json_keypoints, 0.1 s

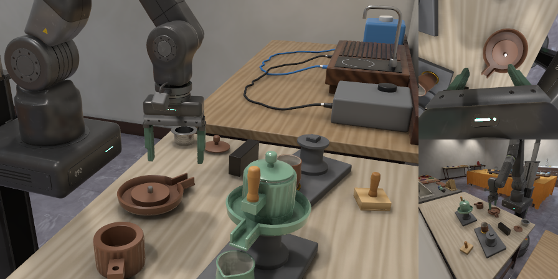R 399 -54 909, 1 1 -100, -97 -24 -1, 89. Base. Camera 740 -809 1310, -31 86 -40, 94 34 1
{"arm": {"points": [398.4, -54.5, 1029.4, 452.1, -40.6, 909.7, 345.9, -67.0, 909.0]}, "base": [0.0, 0.0, 0.000]}

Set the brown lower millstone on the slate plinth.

{"arm": {"points": [366.9, -71.8, 1010.0, 419.2, -57.2, 889.8, 313.6, -85.9, 890.2]}, "base": [-0.1, -0.2, 0.000]}
